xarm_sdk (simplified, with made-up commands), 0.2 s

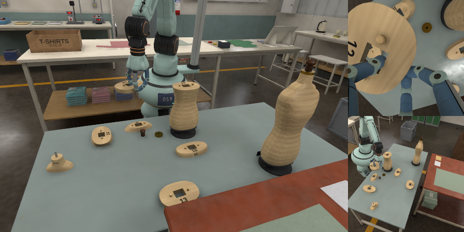R 295 -223 279, -3 -3 -100, 84 55 -5, 22, tips 0 -43 146, 5 4 144, -6 4 145. Base. Camera 1167 -352 635, -82 28 -49, 31 95 3
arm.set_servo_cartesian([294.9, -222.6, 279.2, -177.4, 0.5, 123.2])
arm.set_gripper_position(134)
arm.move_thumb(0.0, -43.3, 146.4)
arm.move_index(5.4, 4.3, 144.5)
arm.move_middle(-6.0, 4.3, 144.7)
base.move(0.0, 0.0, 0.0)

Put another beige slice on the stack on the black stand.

arm.set_servo_cartesian([304.4, -172.3, 299.2, -177.5, 0.1, 114.2])
arm.set_gripper_position(46)
arm.move_thumb(0.0, -18.3, 138.4)
arm.move_index(-7.6, -13.7, 131.4)
arm.move_middle(8.0, -11.7, 131.7)
base.move(0.0, -0.2, 0.0)
